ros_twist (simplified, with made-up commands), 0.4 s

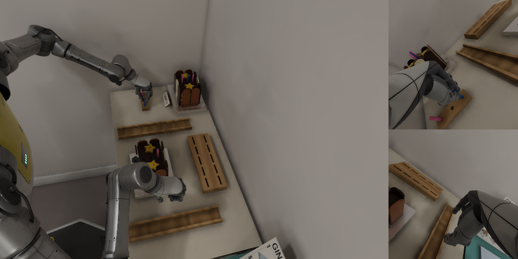R 509 -197 189, 0 0 -100, 98 -21 0, 38, tips 12 13 134, 16 88 135, 7 47 80, -11 43 71. L 626 443 70, 0 0 -100, -89 45 0, 0, tips 17 -42 135, 26 -56 136, 7 -56 136, -11 -44 65. Base. Camera 314 -623 1105, 34 56 -75, 90 -44 8

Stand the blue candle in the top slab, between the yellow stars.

right_twist: {linear: {x: 0.000, y: 0.000, z: 0.000}, angular: {x: 0.00, y: 0.00, z: 0.00}}
right_gripper: {position: 0.038}
right_thumb: {thumb_x: 0.000, thumb_y: 0.000, thumb_z: 0.000}
right_index: {index_x: 0.000, index_y: 0.000, index_z: 0.000}
right_middle: {middle_x: 0.000, middle_y: 0.000, middle_z: 0.000}
right_ring: {ring_x: 0.000, ring_y: 0.000, ring_z: 0.000}
left_twist: {linear: {x: -0.018, y: -0.066, z: 0.086}, angular: {x: 0.00, y: 0.00, z: -0.13}}
left_gripper: {position: 0.000}
left_thumb: {thumb_x: 0.000, thumb_y: 0.000, thumb_z: 0.000}
left_index: {index_x: 0.000, index_y: 0.000, index_z: 0.000}
left_middle: {middle_x: 0.000, middle_y: 0.000, middle_z: 0.000}
left_ring: {ring_x: 0.000, ring_y: 0.000, ring_z: 0.000}
cmd_vel: {linear: {x: 0.000, y: 0.000}, angular: {z: 0.000}}
